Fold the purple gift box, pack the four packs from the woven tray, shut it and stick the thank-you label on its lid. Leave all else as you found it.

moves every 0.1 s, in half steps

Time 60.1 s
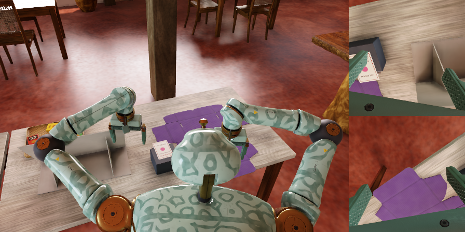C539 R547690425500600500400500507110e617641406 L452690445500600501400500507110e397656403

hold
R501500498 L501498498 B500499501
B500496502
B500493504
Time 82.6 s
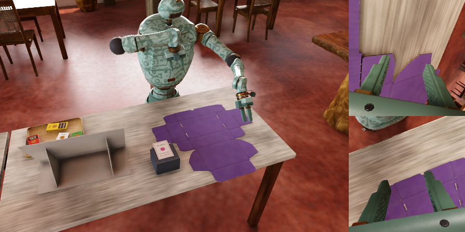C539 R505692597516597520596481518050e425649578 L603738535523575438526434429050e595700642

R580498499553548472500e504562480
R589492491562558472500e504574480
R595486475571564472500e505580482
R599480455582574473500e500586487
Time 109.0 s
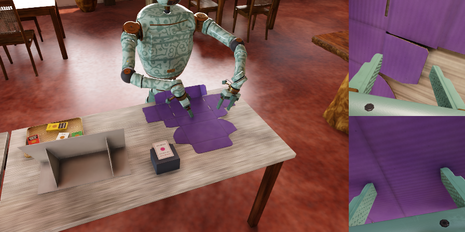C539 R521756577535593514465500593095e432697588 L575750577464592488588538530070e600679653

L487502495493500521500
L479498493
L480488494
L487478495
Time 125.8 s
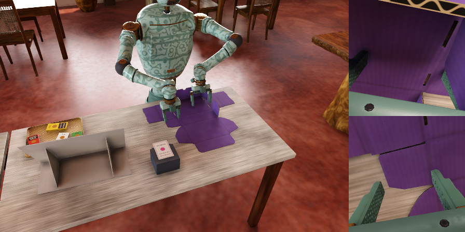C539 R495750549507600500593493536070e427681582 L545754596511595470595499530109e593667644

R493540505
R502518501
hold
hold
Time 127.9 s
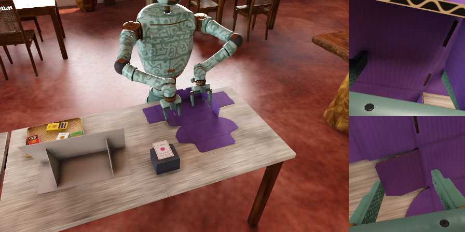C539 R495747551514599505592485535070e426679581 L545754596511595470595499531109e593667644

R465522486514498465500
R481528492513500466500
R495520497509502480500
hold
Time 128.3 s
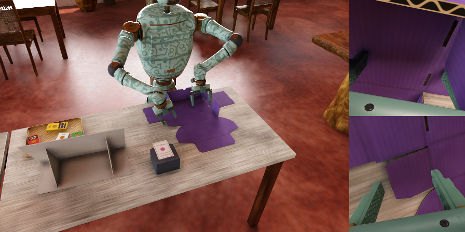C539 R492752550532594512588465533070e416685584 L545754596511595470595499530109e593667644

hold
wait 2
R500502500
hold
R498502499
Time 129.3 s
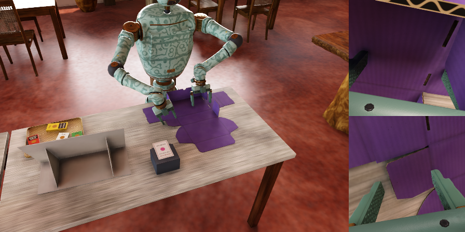C539 R492752550533593513587464533070e416686584 L545754596511595470595499530109e593667644

R508502502510498473500
R514502503507500479500
R521498507
R520488509
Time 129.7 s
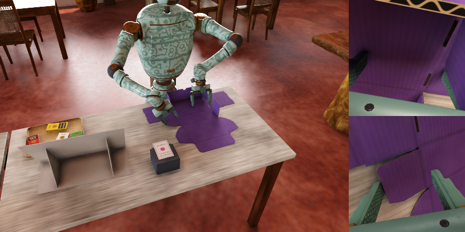C539 R495752551544588516582453532070e415689586 L545754596511595470595499531109e593667644

R512478507
R516470508498500504500
R524466510496500512500
R531468514494500515500
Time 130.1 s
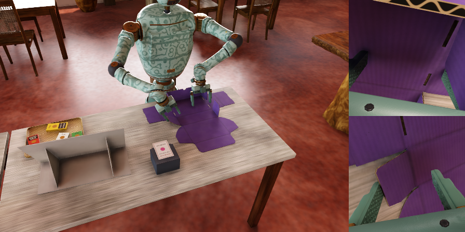C539 R499746552539591514585459533070e416686584 L545754596511595470595499530109e593667644

R539468516494500515492
R541476517495500513500
R543482518495500513492
R543488518
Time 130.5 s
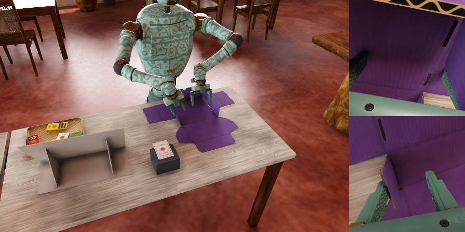C539 R507741556529595511589469534054e425681582 L545754596511595470595499530109e593667644

R542496515501500503492
R540506514
R538514513500500500493
R535524514
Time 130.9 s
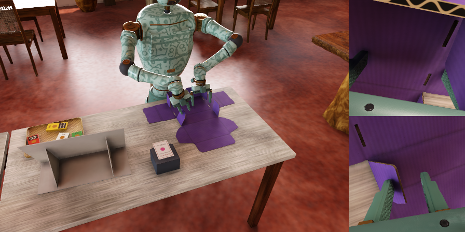C539 R516743559529595511589469534040e433681582 L545754596511595470595499530109e593667644

R531530514
R524536510
R520538509
R515536506
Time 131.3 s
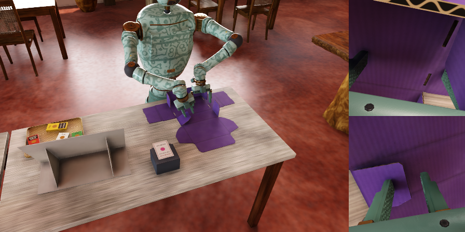C539 R521750561529595511589469534040e439685583 L545754596511595470595499530109e593667644

R510534503
R504522500
R500502500499500502500
R490480497495500509500
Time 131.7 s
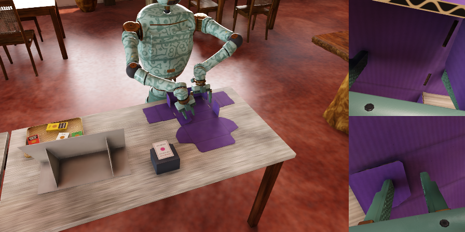C539 R522753561527596511589471534040e441687584 L545754596511595470595499530109e593667644

R479456493491500520500
R463450485489500528500
R448464475488500532497
R442488447489500528497
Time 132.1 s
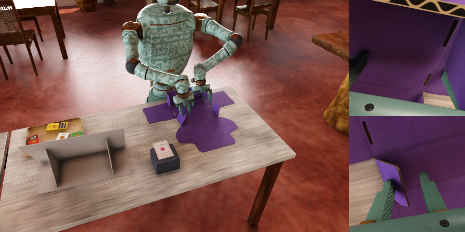C539 R513745557508600502593492536037e442679582 L545754596511595470595499530109e593667644

R447506420490500519497
R476510417478500504500e505494498
R503506429466500491500
R509500457475500491500
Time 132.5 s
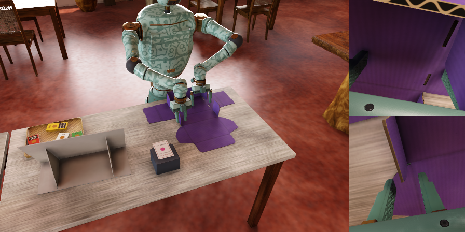C539 R509747541506599486593500536034e443677581 L545754596511595470595499530109e593667644

R505500487
R502500496496500498500
hold
hold
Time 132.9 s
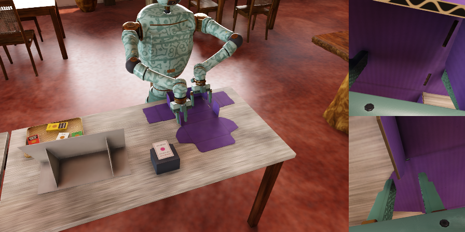C539 R509747540507598484593500536034e442677581 L545754596511595470595499530109e593667644

R500498500
R500498500500500500466
hold
hold
hold
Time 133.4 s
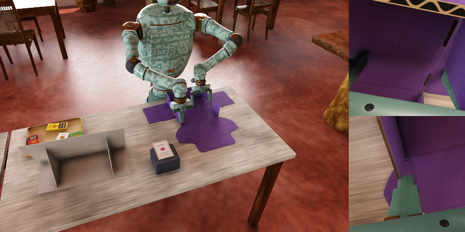C539 R509746540507598484593500536000e442677581 L545754596511595470595499530109e593667644

R499500502
R496496512
R493490521498500499500
R491480525495500497500
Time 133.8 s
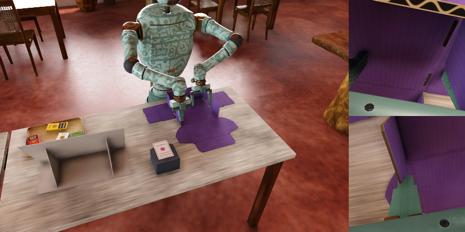C539 R508745543507598482593500536000e440677581 L545754596510595470595499530109e593667644

R489470528492500498500
R486466535490500497500
R483468541490500497500
R482472547491500495500
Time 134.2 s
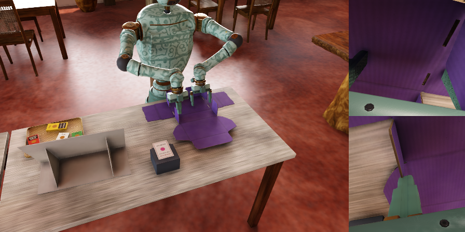C539 R506738549510596475593500536000e431673580 L544754596510595470595499530110e593667644

R481482553491500495500
R478492554492500498500
R477502556494500499500
R479512557495500497500
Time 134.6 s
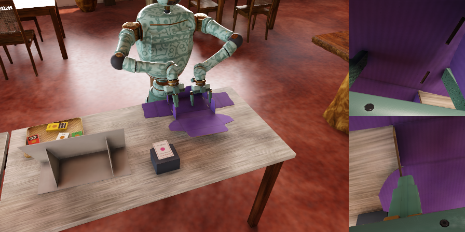C539 R502733560514593465593500536000e423670580 L544754596510595470595499530110e593667644

R482518551495500497500
R482526547496500498500
R488514532495500497500
R490512524
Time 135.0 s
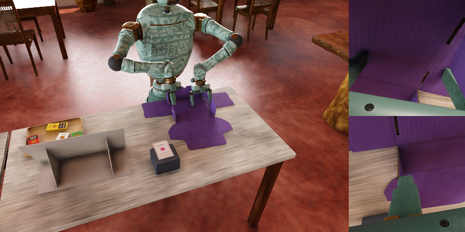C539 R498737569516591461593499536000e419673580 L544754596510595470595499530110e593667644

R493508514
R496506507
hold
R502500501500500500500
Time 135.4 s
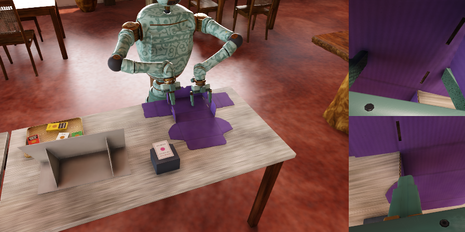C539 R498738571516591461593499536000e418674581 L544754596510595470595499530110e593667644

hold
R500500500500500500536
R496496498
R493496496504500502500
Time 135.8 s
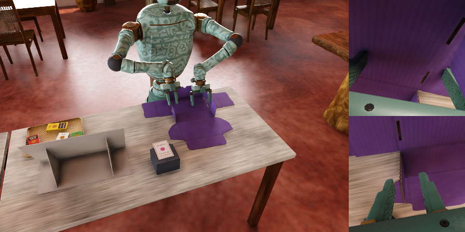C539 R497738571516591461593499536036e418674581 L544754596510595470595499530110e593667644

R498504487525504509500
R502512479546508515500
R506514476556508518500
R507512479559508520500
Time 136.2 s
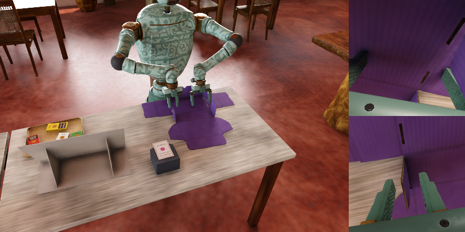C539 R497740566503600493595499531036e423672580 L544754596510595470595499530110e593667644

R507510479560508518500
R507512479559508518500
R506520480551506516500
R507526483543506514500
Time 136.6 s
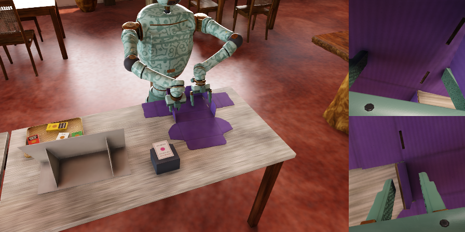C539 R499744562492594533597499526036e440674580 L544754596510595470595499530110e593667644

R504518488526504507500
R500508496510502503500
hold
hold
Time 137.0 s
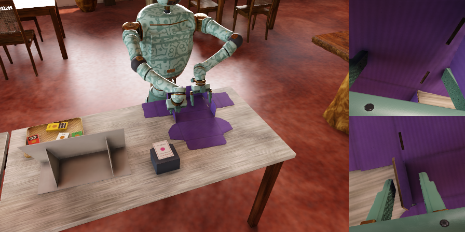C539 R499745562490591541597499525036e449677583 L544754596510595470595499530110e593667644

hold
hold
R501500498500502500464
hold
R500500500
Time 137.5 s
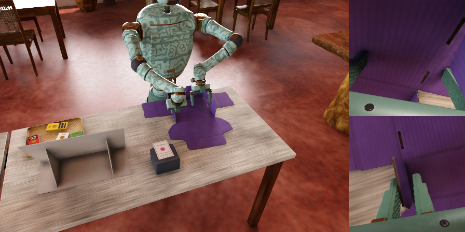C539 R499745561490591541597499524004e449677583 L544754596510595470595499530110e593667644

hold
R503498504496500498500
R502496505492500498500
R500494509484500496500
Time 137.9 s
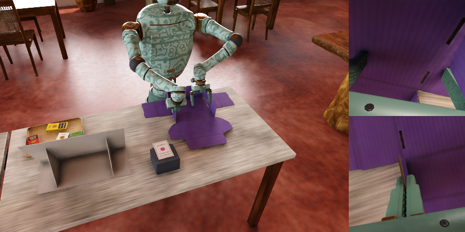C539 R498745562490592538597500524002e447676582 L544754596510595470595499530110e593667644

R499492515472500492500
R496490520463500489500
R494492524457500486500
R494494528451500485500
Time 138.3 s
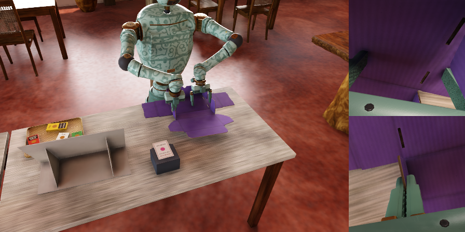C539 R498743565497599510597501524002e431672579 L544754596510595470595499530110e593667644

R492496532448500486500
R491500534448500486500
R491504534450500487500 L504508497499496497500
R493508530456500488500
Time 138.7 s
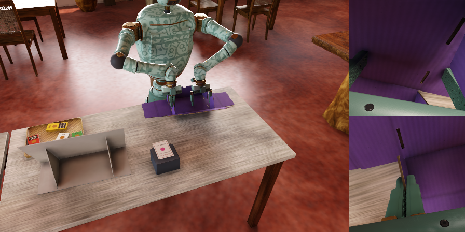C539 R496742571508594467597500524002e423670580 L544754596510595470595499530110e593667644

R494510524466500491500
R497510519480500494500
R499508511494500499500
hold
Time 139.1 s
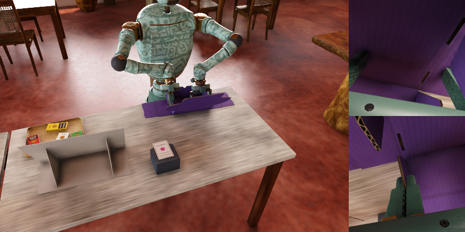C539 R496742574513585448597500524002e423673580 L544754596510595470595499530110e593667644

hold
R498508508506500501507
R495508513
R493514521509500500500
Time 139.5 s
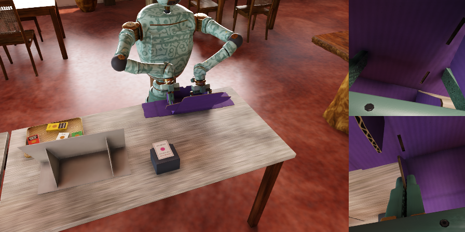C539 R495743575513585449597500524003e423673580 L544754596510595470595499530110e593667644

R493518526511500501500
R494524528512500502500
R495526527512500504500
R495528522510500503500
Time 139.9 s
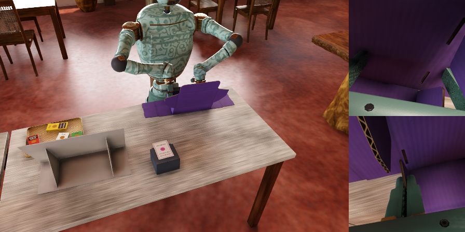C539 R494746580512588453597500524003e423675580 L544754596510595470595499530110e593667644

R496526516508500502500
R498524512509500500500
R497520510
hold
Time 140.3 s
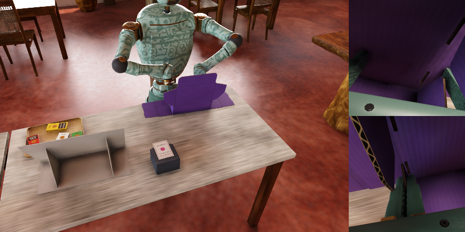C539 R494749582511589455597500524003e424677581 L544754596510595470595499530110e593667644

hold
hold
R499514502504500500505
R498518504
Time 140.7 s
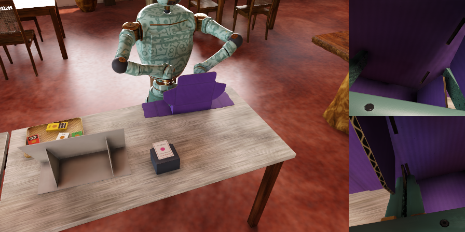C539 R493749583511589455597500524003e424677581 L544754596510595470595499530110e593667644

R499522506
R499526506
R498522504
hold
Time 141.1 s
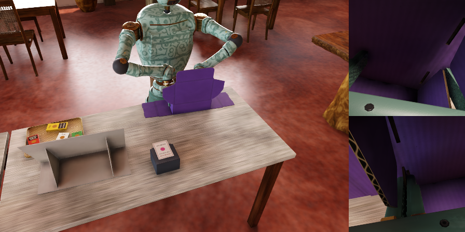C539 R493751584511589455597500524003e424679581 L544754596510595470595499530110e593667644

hold
hold
R500512500512500504500 L510498515490506497496
R500514500518500505500 L519490528483514498500
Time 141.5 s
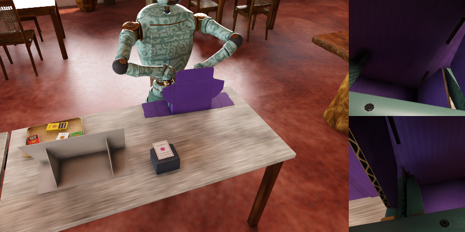C539 R493752584511589456597500524003e424679581 L545754596510595469596499530110e595667645

R500514500519500503500 L525490525483510498496
R498512499517500502500 L530496511488502498500
R498512499515500501500 L528500503494500499496
L523500503
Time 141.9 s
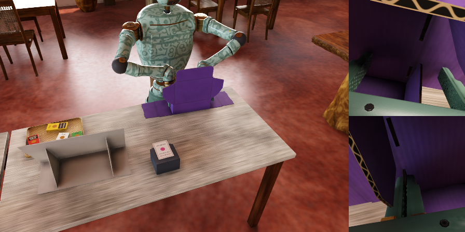C539 R493752585508594466597500524003e423677581 L551753601510591459597500524098e601668652

L514500503500500500496
L506500501
L501500498500500500496
hold
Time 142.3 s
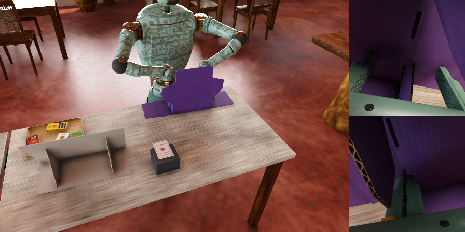C539 R493752585508594467597500524002e423677581 L553753601510591459597500524090e603668653

L501500498500500500496
hold
L500500500500500500496
hold
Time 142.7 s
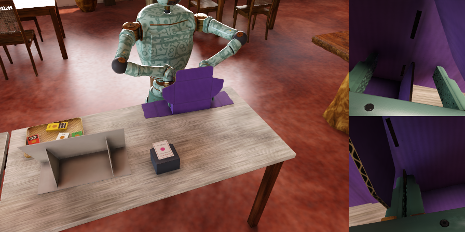C539 R493752585508594467597500524002e423677581 L553752601510591459597500524082e603668653

L501500498500500500496
hold
L498502499500500500496
L498502499
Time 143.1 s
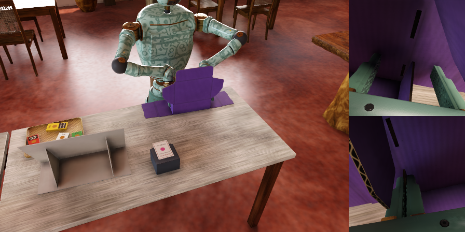C539 R493752585508594467597500524002e423677581 L553753601510591459597500524074e603668653

L500500500500500500496
hold
L500500500500500500496
hold
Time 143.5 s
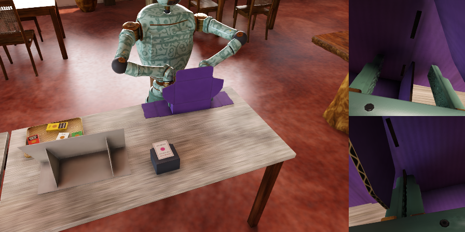C539 R493752585508594467597500524002e423677581 L553752601510591459597500524066e603668653

L499502497500500500496
hold
L500500500500500500496
hold
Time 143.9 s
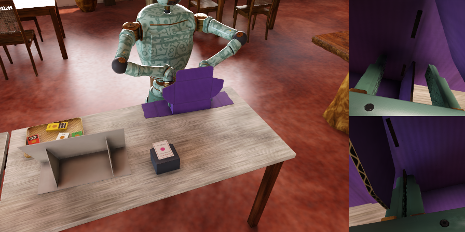C539 R493752585508594467597500524002e423677581 L553753601510591459597500524058e602668653

L500500500499500502496
hold
L501502498500500500496
hold
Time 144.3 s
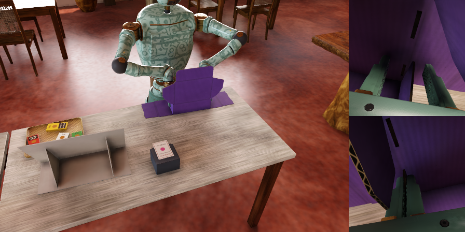C539 R493752585508594467597500524002e423677581 L553753601510591459597500524050e603668653

L500500500500500500496
hold
L501500498500500500496
hold
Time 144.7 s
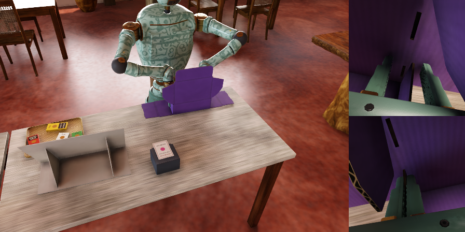C539 R493752585509594467597499524002e423678581 L553753601510591459597500524042e603668653

L498500499500500500496
hold
L500500500500500500496
hold
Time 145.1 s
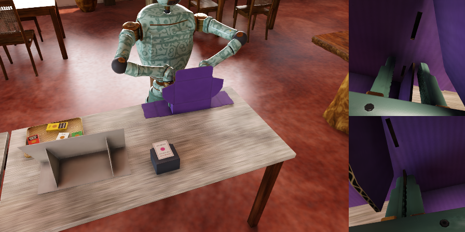C539 R493752585509594467597499524002e423678581 L553753601510591459597500524034e603668653

L500500500500500500496
hold
L501500498500500500496
hold
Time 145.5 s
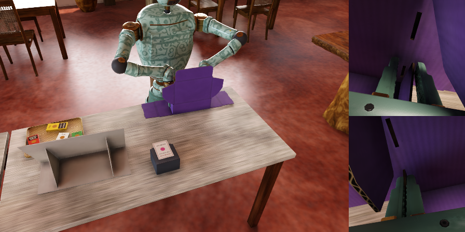C539 R493752585509594467597499524002e423678581 L553753601510591459597500524026e603668653

L500500500500500500496
hold
L498500499500500500496
hold
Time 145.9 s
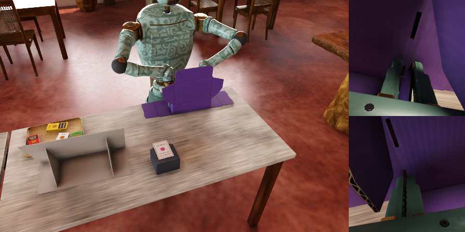C539 R493752585509594467597499524002e423678581 L553753601510591459597500524018e603668653

L500500500500500500496
hold
L501502498500500500496
hold
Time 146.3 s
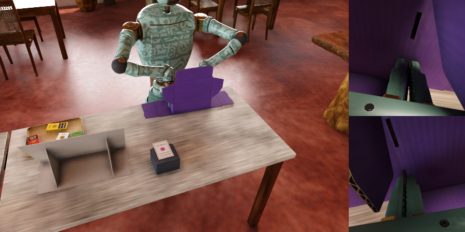C539 R493752585509594467597499524002e423678581 L553753601510591459597500524009e603668653

L500500500500500500497
hold
L498498499500500500497
hold
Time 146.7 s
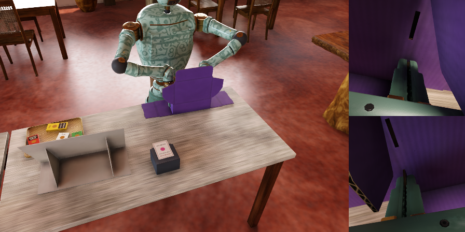C539 R493752585508594467597500524002e423678581 L553753601511591459597499524003e602668653

hold
L498500499501500503538
hold
L498500499
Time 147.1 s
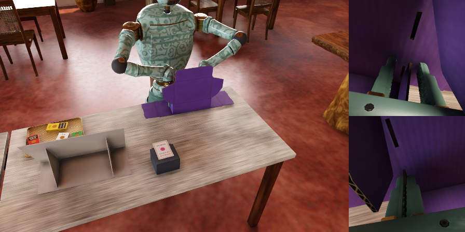C539 R493752585509594467597499524002e423678581 L553753601511591460597499524041e602668653

hold
L503496499499500502532
L507486499499498502500e506486506
L511478501500496500505e504476502
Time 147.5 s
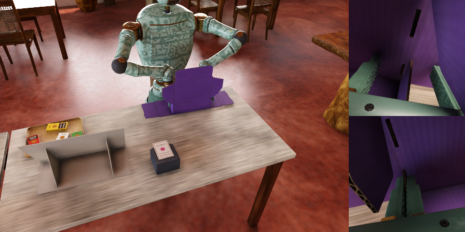C539 R493753585509594467597499524002e423678581 L553751601510591459597500525073e603667654

L506474506503498499500e508478506
L500478518e509484509
L491490538502500501500e510494512
L486506544e503506506
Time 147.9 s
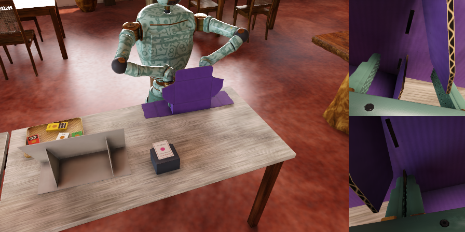C539 R493753585509594467597499524002e423678581 L553747605510591460597500526075e605663655

L483518532
L484524509502500501489
L486520484
L492514468500500500482
